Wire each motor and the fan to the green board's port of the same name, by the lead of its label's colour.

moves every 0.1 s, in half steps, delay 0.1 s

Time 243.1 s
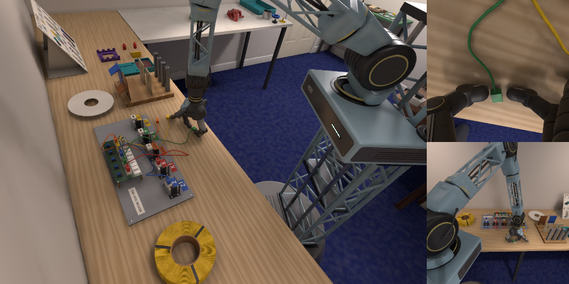C546 R497688451500600500432500573026t500474658i530622659m500523659r470622659e510510415

Rt500503501m500496501
Rm500496501
Rt500503501m500496501
Rt500504500m500495500
Rm500495500
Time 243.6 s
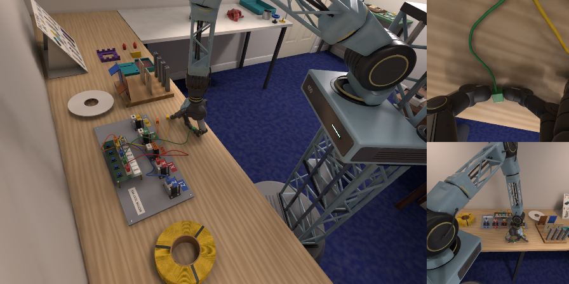C546 R497688450500600500432500574017t500478658i530622659m500518660r470622659e510510415

Rt500500499i500502498m500498499
Rt500501499i500499500m500496498r500500499
Rt500503498i500495504m500493497r500496503
Ri500492506r500492506
Rt500505498i500492507m500493497r500491507
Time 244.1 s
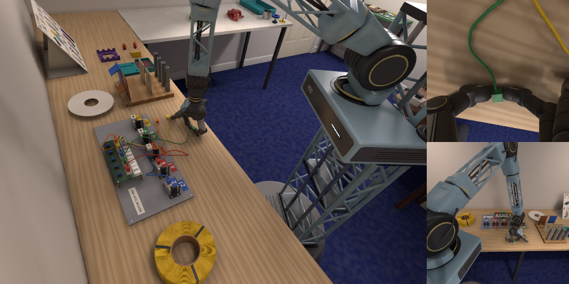C546 R497688451500600500432499574014t500478657i530619662m500516659r470619662e510510416

Ri500492506r500492506
Ri500493505m500493497r500493505
R505506496i500493505
R505498496t500504499i500492506m500494498r500494504
R503484496r500494504
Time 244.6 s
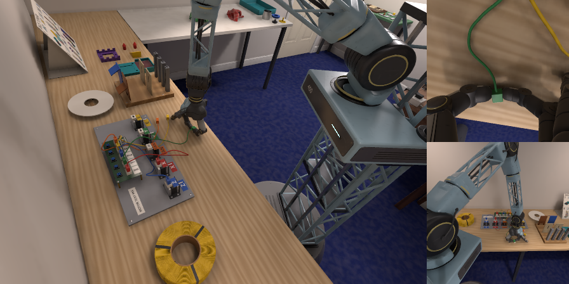C546 R497688451499600502432498573014t500479657i530613666m500516660r470612667e511508416

R496458497493500499500t500503499m500495498
R488432497491502504500i500498501e527446478
R471406496489504510500r500504497e541426489
R457394494489506514500i500501499r500506496e550418498
R436396495486508518500i500498501e551424509
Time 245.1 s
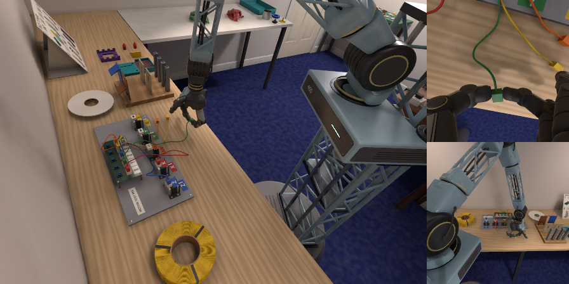C546 R493672450494600496434499575014t500479658i530607670m500516660r470603674e516498413

R421408493484508518500
R402428489485508520500
R389448486485508520500i500497501r500506496
R380468486487508519500e495506518
R373482485488508521500i500498501e484522517
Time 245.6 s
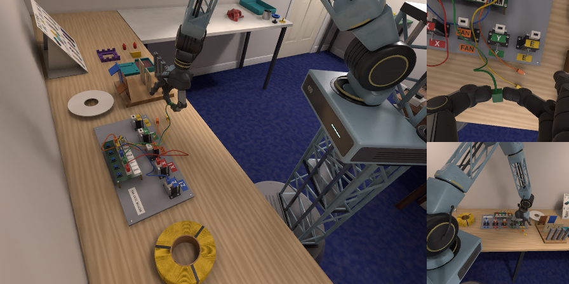C546 R469652447476596485440497580014t500479658i530604672m500516660r470606672e526485416

R372496481488506521500i500496502
R375504484490506520500
R379510487490508520500
R385518486490508520500e469552528
R405536487492506520500e468558531
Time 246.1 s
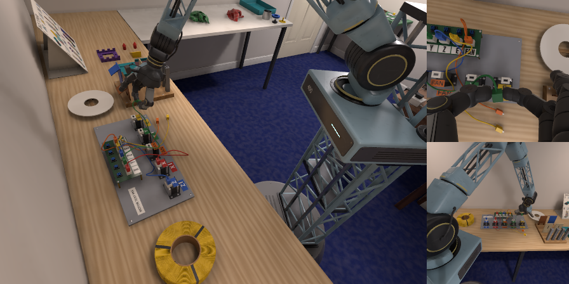C546 R436652443460589479445495583014t500479658i530600674m500516660r470607671e520493421

R431552490492504517500e469562532
R463558497495504513500
R485554501
R498542501
R502528499
